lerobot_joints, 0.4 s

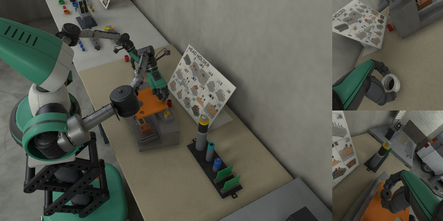R joints 109 -9 -99 60 82 -115 140, 517 51 224, 1 1 -100, 24 -97 0, 30, tips 13 24 124, 24 66 125, 7 71 125, -11 43 56, -22 42 51. L joints 93 77 -111 67 141 -54 -83, 484 501 36, 0 0 -100, -65 76 0, 50, tips 15 -15 124, 24 -79 125, 6 -80 125, -10 -43 56, -22 -42 51. Torso joints 241. Base. Camera 277 -881 1168, 18 65 -74, 96 -28 -1
{"right_j1.pos": 109.0, "right_j2.pos": -9.1, "right_j3.pos": -98.9, "right_j4.pos": 60.4, "right_j5.pos": 81.8, "right_j6.pos": -115.4, "right_j7.pos": 139.6, "right_grip.pos": 31, "right_thumb_x.pos": 13.3, "right_thumb_y.pos": 24.2, "right_thumb_z.pos": 124.1, "right_index_x.pos": 24.3, "right_index_y.pos": 66.4, "right_index_z.pos": 124.8, "right_middle_x.pos": 6.9, "right_middle_y.pos": 71.4, "right_middle_z.pos": 124.6, "right_ring_x.pos": -10.5, "right_ring_y.pos": 43.0, "right_ring_z.pos": 56.0, "right_little_x.pos": -22.1, "right_little_y.pos": 42.1, "right_little_z.pos": 50.9, "left_j1.pos": 92.5, "left_j2.pos": 77.0, "left_j3.pos": -111.1, "left_j4.pos": 67.0, "left_j5.pos": 140.5, "left_j6.pos": -53.8, "left_j7.pos": -83.0, "left_grip.pos": 52, "left_thumb_x.pos": 15.3, "left_thumb_y.pos": -14.7, "left_thumb_z.pos": 124.3, "left_index_x.pos": 23.6, "left_index_y.pos": -78.9, "left_index_z.pos": 125.2, "left_middle_x.pos": 6.0, "left_middle_y.pos": -79.9, "left_middle_z.pos": 125.3, "left_ring_x.pos": -9.8, "left_ring_y.pos": -43.5, "left_ring_z.pos": 55.6, "left_little_x.pos": -22.1, "left_little_y.pos": -41.7, "left_little_z.pos": 50.9, "t1.pos": 241.1, "forward.pos": 0.0, "left.pos": 0.0, "turn_left.pos": 0.0}

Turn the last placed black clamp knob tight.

{"right_j1.pos": 108.9, "right_j2.pos": -8.9, "right_j3.pos": -98.8, "right_j4.pos": 60.6, "right_j5.pos": 81.9, "right_j6.pos": -115.4, "right_j7.pos": 139.5, "right_grip.pos": 44, "right_thumb_x.pos": 13.8, "right_thumb_y.pos": 17.9, "right_thumb_z.pos": 123.8, "right_index_x.pos": 23.3, "right_index_y.pos": 74.3, "right_index_z.pos": 124.8, "right_middle_x.pos": 6.4, "right_middle_y.pos": 75.1, "right_middle_z.pos": 125.2, "right_ring_x.pos": -10.0, "right_ring_y.pos": 40.3, "right_ring_z.pos": 61.3, "right_little_x.pos": -21.5, "right_little_y.pos": 40.3, "right_little_z.pos": 55.6, "left_j1.pos": 92.5, "left_j2.pos": 77.0, "left_j3.pos": -111.1, "left_j4.pos": 67.0, "left_j5.pos": 140.6, "left_j6.pos": -53.8, "left_j7.pos": -83.0, "left_grip.pos": 36, "left_thumb_x.pos": 18.4, "left_thumb_y.pos": -50.0, "left_thumb_z.pos": 114.3, "left_index_x.pos": 21.5, "left_index_y.pos": -60.0, "left_index_z.pos": 121.3, "left_middle_x.pos": 5.9, "left_middle_y.pos": -62.2, "left_middle_z.pos": 121.0, "left_ring_x.pos": -9.9, "left_ring_y.pos": -43.7, "left_ring_z.pos": 55.4, "left_little_x.pos": -21.7, "left_little_y.pos": -41.7, "left_little_z.pos": 50.9, "t1.pos": 241.0, "forward.pos": 0.2, "left.pos": 0.1, "turn_left.pos": 0.0}
